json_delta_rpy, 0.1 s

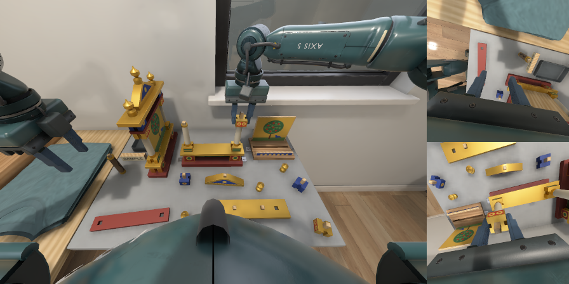R 484 -89 213, 0 0 -100, -1 100 0, 35. L 317 328 231, 0 0 -100, 100 1 0, 48. Base. Head 0 46. Camera 110 0 493, 70 0 -72, 0 -100 0

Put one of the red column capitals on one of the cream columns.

{"right": {"grip": 0.23}}
